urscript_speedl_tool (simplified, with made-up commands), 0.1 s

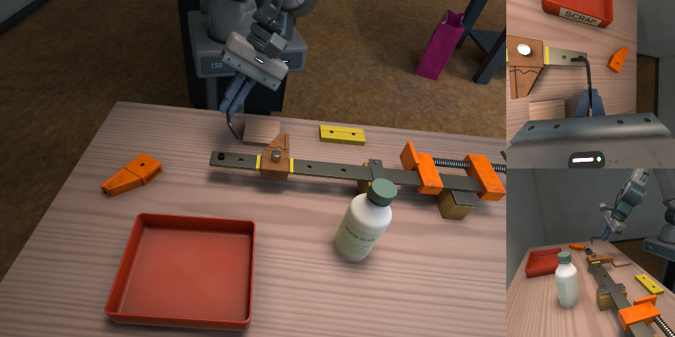R -28 362 479, -47 84 -29, -88 -48 1, 5. Camera 475, 4 74 67, 100 -5 0

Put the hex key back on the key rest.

speedl(in_tool([-0.111, -0.143, -0.021, 0.76, -0.51, 1.81]), a=5)
rq_move(255)
